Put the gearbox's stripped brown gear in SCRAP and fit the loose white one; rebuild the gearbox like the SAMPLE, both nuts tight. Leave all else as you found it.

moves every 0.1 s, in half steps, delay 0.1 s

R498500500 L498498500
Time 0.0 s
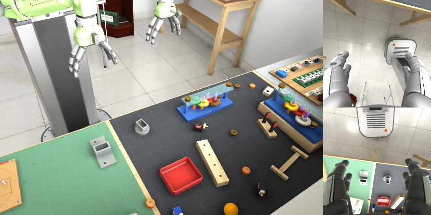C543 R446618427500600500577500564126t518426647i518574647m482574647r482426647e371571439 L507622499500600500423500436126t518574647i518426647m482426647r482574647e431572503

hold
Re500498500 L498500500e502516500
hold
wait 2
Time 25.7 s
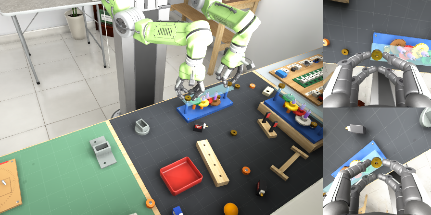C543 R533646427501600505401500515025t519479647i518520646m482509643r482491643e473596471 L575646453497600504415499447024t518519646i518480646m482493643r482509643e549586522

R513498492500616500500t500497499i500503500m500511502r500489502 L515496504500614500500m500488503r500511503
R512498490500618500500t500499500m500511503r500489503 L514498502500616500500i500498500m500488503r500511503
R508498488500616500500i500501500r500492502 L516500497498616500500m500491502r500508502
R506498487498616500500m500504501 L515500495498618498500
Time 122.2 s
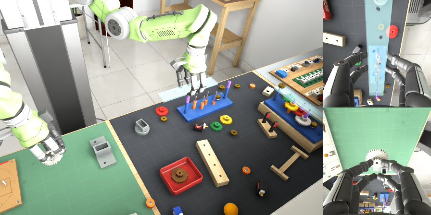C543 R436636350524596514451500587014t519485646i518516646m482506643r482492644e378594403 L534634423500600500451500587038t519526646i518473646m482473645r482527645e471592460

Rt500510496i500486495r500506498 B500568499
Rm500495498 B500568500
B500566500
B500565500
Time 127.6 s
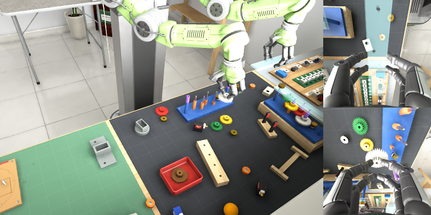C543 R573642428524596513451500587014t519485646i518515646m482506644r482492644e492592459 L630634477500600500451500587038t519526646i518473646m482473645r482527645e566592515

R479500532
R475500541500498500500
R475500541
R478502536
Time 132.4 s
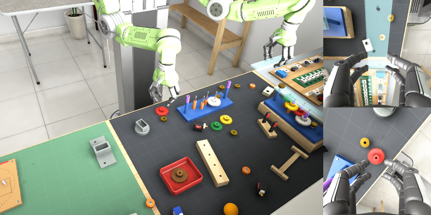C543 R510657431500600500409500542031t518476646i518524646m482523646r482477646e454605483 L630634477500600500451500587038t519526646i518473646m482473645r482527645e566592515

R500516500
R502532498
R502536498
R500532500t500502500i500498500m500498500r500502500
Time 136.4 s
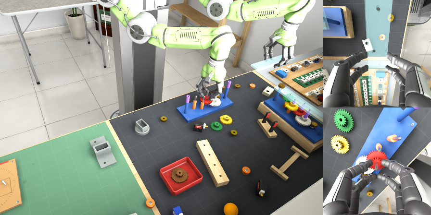C543 R556657442500600500409500542017t519484647i518516646m482507643r482492643e484600469 L630634477500600500451500587038t519526646i518473646m482473645r482527645e566592515

Rt500494500i500506500m500508501r500493501
Rt500493500i500508500m500511502r500489502
Rt500492500i500508501m500511503r500489503
Ri500507501m500508503r500492503
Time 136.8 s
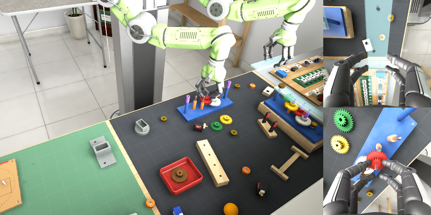C543 R556657442500600500409500542026t519479646i518520646m482514644r482486644e484600469 L630634477499600500451500587038t519526646i518473646m482473645r482527645e566592515

R498496500t500498500m500505502r500495502
R498476500t500501500i500502500m500503501r500497501
R498454500500502500500t500501500i500498500m500500499r500499500
R500440498500504500500t500505499i500490498m500493498r500507498
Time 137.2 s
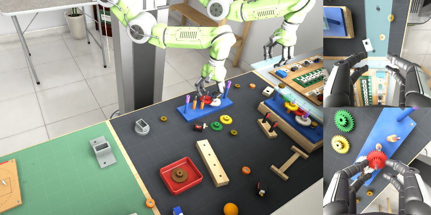C543 R556654442500600500410500543036t519475646i518526647m482522647r482478646e484599469 L630634477499600500451500587038t519526646i518473646m482473645r482527645e566592515

R503440495500508500500t500501500i500498500m500501500r500499500
R515460483502526500500
R529488471502548500500i500503501
R545508454504568497500
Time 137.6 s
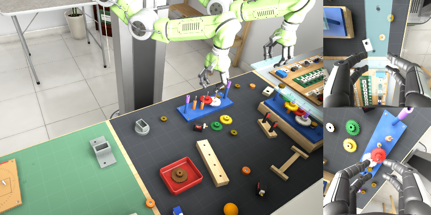C543 R558644440501600500414500551030t519477646i518522646m482521646r482479646e487596468 L630634478500600500451500587038t519526646i518473646m482473645r482527645e566592515

R553518442504584497500
R554522438501592496500
R554522436499592496500
R545524442499584494500
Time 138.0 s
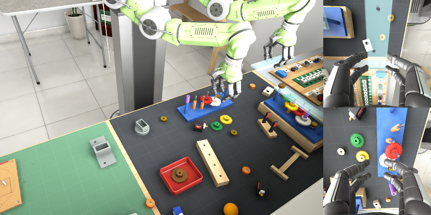C543 R569648429502600502457499590031t519476646i518524647m482523646r482477646e498590460 L630634477500600500451500587038t519526646i518473646m482473645r482527645e566592515

R536526449499572494500
R521532470497546496500
R508530486497520496500
R500520498
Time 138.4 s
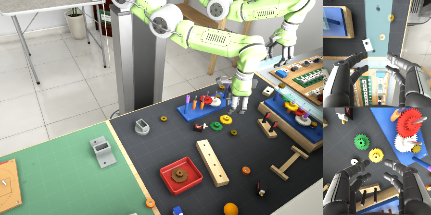C543 R578654418504600500507499600031t519476646i518524647m482523646r482477646e507586454 L630634477500600500451500587038t519526646i518473646m482473645r482527645e566592515

R498506500
hold
hold
hold
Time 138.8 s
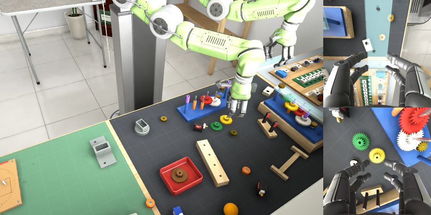C543 R578656418505600500509500600031t519476646i518524647m482523646r482477646e507586453 L630634477500600500451500587038t519526646i518473646m482473645r482527645e566592515

R498516500
R498532500
R500536500
R500532500t500502500i500497500m500498500r500502500
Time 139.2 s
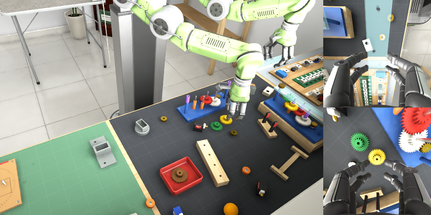C543 R578660418505600500509500600031t519476646i518524647m482523646r482477646e507587453 L630634477499600500451500587038t519526646i518473646m482473645r482527645e566592515

R498522502t500508500i500495500m500496500r500504500
R496510503t500507500i500494500m500496500r500504500
Ri500494500m500496500r500505500
Rt500504500i500494500m500496500r500504500
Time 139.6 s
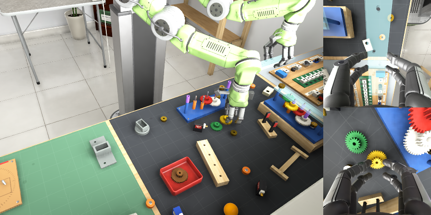C543 R579665418505600500509500600021t519482646i518520647m482520646r482480646e508587453 L630634477499600500451500587038t519526646i518473646m482473645r482527645e566592515

Rm500496500r500504500
Rt500501500i500498499m500499500r500501500
R498496500t500504498i500492497m500495498r500506498
R496474501t500509496i500486494m500489495r500511495
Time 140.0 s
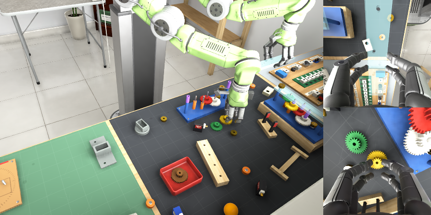C543 R579665418505600500509500600016t519484647i518516647m482516646r482484646e508587453 L630634477499600500451500587038t519526646i518473646m482473645r482527645e566592515

R490446504t500511495i500483493m500486494r500514494
R476426512
R455418524t500511496i500483493m500494498r500506498 Lt500478492r500465484
R433428534
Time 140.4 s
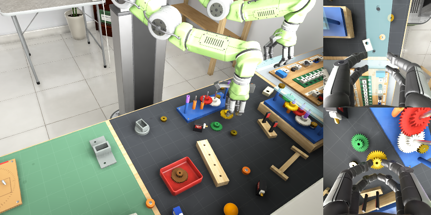C543 R577655418506600499509500600014t519485646i518515646m482506642r482494642e504588455 L630634477499600500451500587038t519526646i518473646m482473645r482527645e566592515

R418446541t500511496
R416464543
R428476539
R450494525
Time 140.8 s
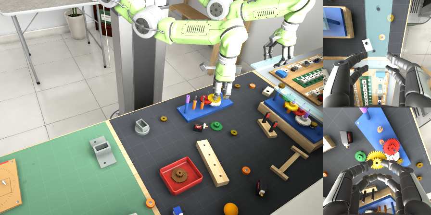C543 R561643426507600499509501600013t519485646i518515646m482506642r482494642e489591463 L630634478499600500451500587038t519526646i518473646m482473646r482527645e566592515

R470508515
R485510507
hold
hold
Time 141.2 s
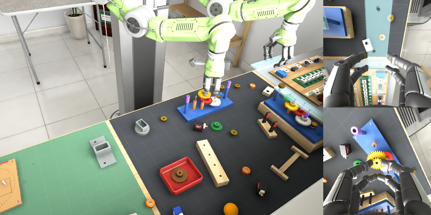C543 R554643430506600499509500600013t519485646i518515646m482506642r482494642e483593466 L630634477499600500451500587038t519526646i518473646m482473646r482527645e566592515

hold
R498506500
R498514500
R498522500
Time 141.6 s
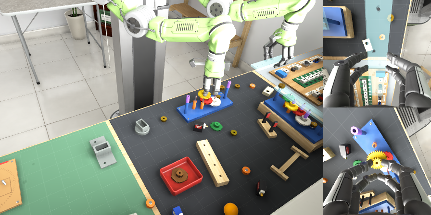C543 R554644430505600500509500600013t519485646i518515646m482506642r482494642e483593466 L630634477500600500451500587038t519526646i518473646m482473646r482527645e566592515

R498526502500502500500
R496534501
R496540501t500509497i500487496m500496499r500504499
R496530503t500503499i500496499m500499500r500501500
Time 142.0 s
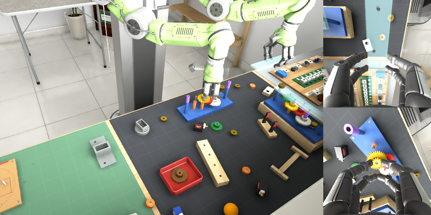C543 R554650430505600500510500600013t518485646i518515646m482506642r482494642e483595466 L630634477499600500451500587038t519526646i518473646m482473646r482527645e566592515

R496514503t500499500i500501500m500501500r500499500
Rt500499500
Rt500499500i500502500m500502500r500498500
Rt500498500i500503500m500503500r500497500
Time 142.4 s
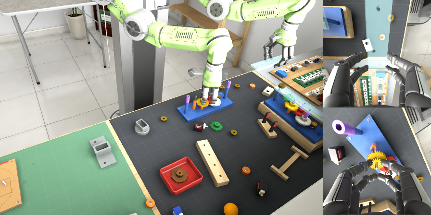C543 R554654430505600500510500600017t518483647i518516646m482508643r482492643e482596466 L630634477500600500451500587038t519526646i518473646m482473646r482527645e566592515

Rt500494500i500506500m500507501r500492501
Rt500492500i500509500m500511502r500489502
R498500500t500492500i500509501m500511503r500489503
Ri500507500m500508502r500492502
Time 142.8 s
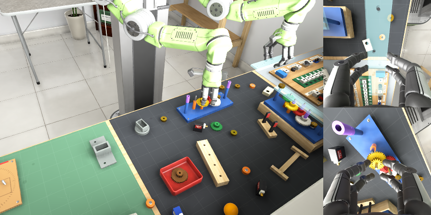C543 R554654430505600500510500600029t518477647i518522646m482516644r482484644e482596466 L630634477499600500451500587038t519526646i518473646m482473646r482527645e566592515

Rt500499500i500503500m500505502r500495502
Rt500502500i500499500m500503501r500497501
R498486500t500503500i500497500
R498464500
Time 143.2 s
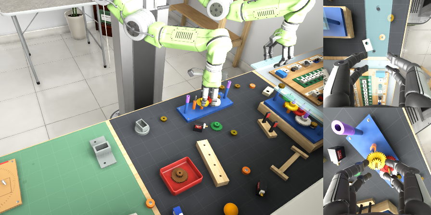C543 R554654430505600500510500600034t518475647i518526646m482522646r482478647e482596466 L630634477499600500451500587038t519526646i518473646m482473646r482527645e566592515

R500450498500496500500m500501500r500499500
R501448496500492500500
R508466486500480498500
R516494473500462498500
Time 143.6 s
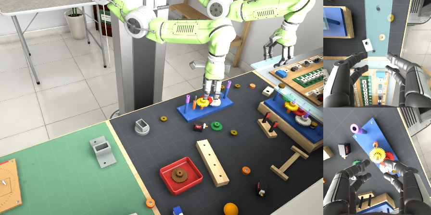C543 R554644429506600499505500600031t518477647i518524646m482523647r482477647e483593466 L630634478499600500451500587038t519526646i518473646m482473646r482527645e566592515

R525518457502442498500
R533532444501424496500
R534534439501418494500
R529532442501424494500
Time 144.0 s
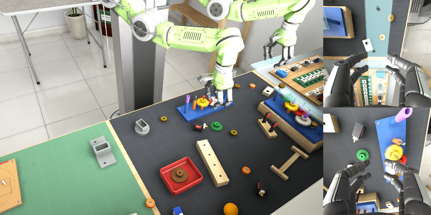C543 R561649419507600504459499591031t518477647i518523646m482523647r482477647e490593459 L630634477500600500451500587038t519526646i518473646m482473646r482527645e566592515

R519528456501442496500
R510528476499466496500
R502520489497484496500
hold
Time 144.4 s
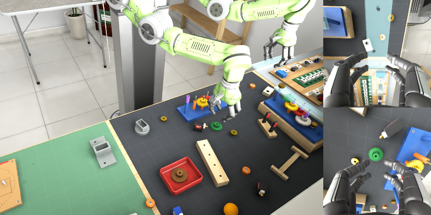C543 R565656411507599508429499570031t518477647i518523646m482523647r482477647e497591451 L630634477500600500451500587038t519526646i518473646m482473646r482527645e566592515

R498500500
hold
hold
hold
R498516502
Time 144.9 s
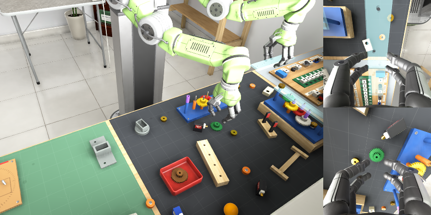C543 R565656411507599507428500570031t518477647i518523646m482523647r482477647e497591451 L630634477499600500451500587038t519526646i518473646m482473646r482527645e566592515

R500532502
R500536502
R498532500500500500500t500503500i500498500m500497500r500503500
R496522501t500505500i500495500m500495500r500505500
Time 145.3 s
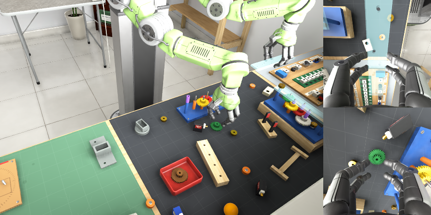C543 R566662411507599507428500570031t518477647i518523646m482523647r482477647e498592451 L630634477500600500451500587038t519526646i518473646m482473646r482527645e566592515

R498510500t500505500r500505500
Rt500505500i500495500m500495500r500505500
Rt500505500i500495500m500495500r500505500
Ri500495500m500495500r500504500
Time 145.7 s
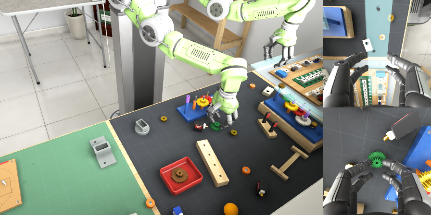C543 R566665411507599508428500570020t518482646i518519646m482519647r482482647e498592451 L630634477500600500451500587038t519526646i518473646m482473646r482527645e566592515

Rt500503499i500495499m500495499r500505499
R496494501t500507497i500489496m500491496r500510496
R494470503t500511495i500484493m500486493r500515493
R489442508500498500500
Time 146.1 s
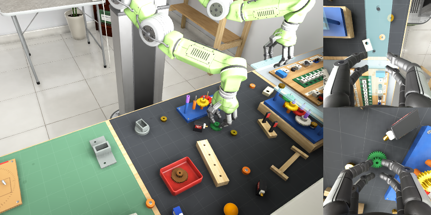C543 R565664411507599507428500570014t518485646i518516646m482510644r482491644e498593451 L630634477499600500451500587038t519526646i518473646m482473646r482527645e566592515

R471426529500490500500t500512496i500483494m500492497r500508497
R450422551502484500500
R432430567502478500500e445514544
R426440574502476502500t500510496i500484494m500494498r500506498e439516547
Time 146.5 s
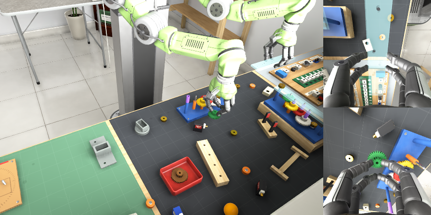C543 R560651417507599507424501565013t518486646i518515646m482506643r482494643e491593456 L630634477499600500451500587038t519526646i518473646m482473646r482527645e566592515

R431454569502476502500t500508497i500488495m500498499r500502499
R445468556502480502500t500506497i500491496m500500501r500499500
R464496537503486504500t500504498i500493497m500502501r500498501
R479518520i500494498m500503501r500497501
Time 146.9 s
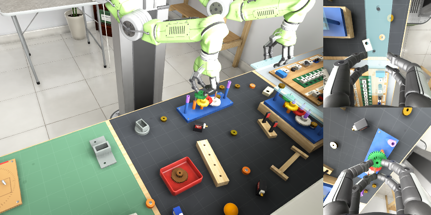C543 R546640431507599508414502552014t518486647i518516647m482507643r482493644e478596466 L630634478499600500451500587038t519526646i518473646m482473646r482527645e566592515

R489518508i500493498m500501501r500499501
Rt500507498i500490497m500498499r500502499
Rt500509497i500488496m500495498r500505498
Rt500508497
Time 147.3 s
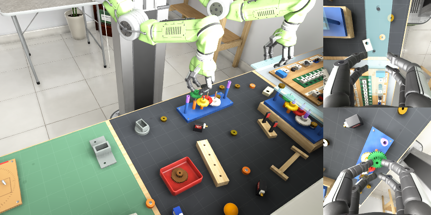C543 R543643434505599509413500549014t518485646i518516647m482508645r482492644e476597468 L630634477499600500451500587038t519526646i518473646m482473646r482527645e566592515

R498500500t500506498i500491497m500499500r500501500
R498506500500498500500t500505498i500492497m500501500r500499500
R498512500t500504499i500494498m500503501r500497501
R498516500t500503499i500495498m500503501r500497501
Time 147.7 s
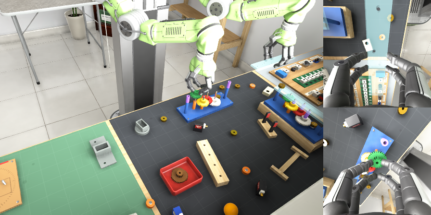C543 R543644434505599510413499549014t518486647i518516647m482507644r482493644e476597468 L630634477500600500451500587038t519526646i518473646m482473646r482527645e566592515

R498520500
R496526503
R498530502t500503499i500496499
R498522500t500501500i500499500
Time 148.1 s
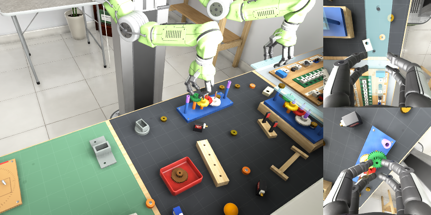C543 R543648434505599510413499548015t518485647i518516646m482510645r482490645e476599468 L630634477499600500451500587038t519526646i518473646m482473646r482527645e566592515

R496510501t500499500i500501500
Ri500501500m500501500r500499500
R496502503t500498500i500502500m500502500r500498500
Rt500498500i500503500m500503500r500497500
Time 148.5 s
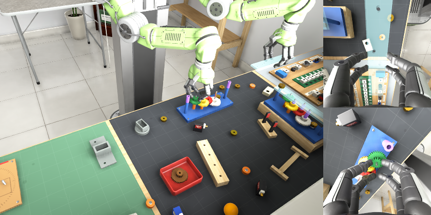C543 R543651434505599509413500548017t518483647i518517647m482510645r482490645e475600468 L630634477500600500451500587038t519526646i518473646m482473646r482527645e566592515

Rt500494500i500507500m500507500r500493500
Rt500491500i500510500m500510501r500490501
Ri500510500m500509501r500491501
Ri500506500m500506501r500493501
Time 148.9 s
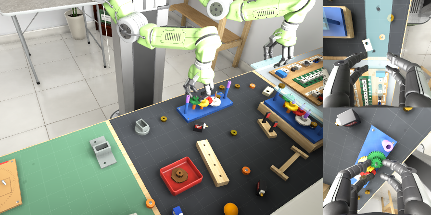C543 R543651434505599509413500548027t518478647i518522646m482517645r482484645e475600468 L630634477500600500451500587038t519526646i518473646m482473646r482527645e566592515

R500494500t500504500i500497500m500499501r500500501
R498478500
R496460499t500506500
R491454493498508500500i500495500m500499500
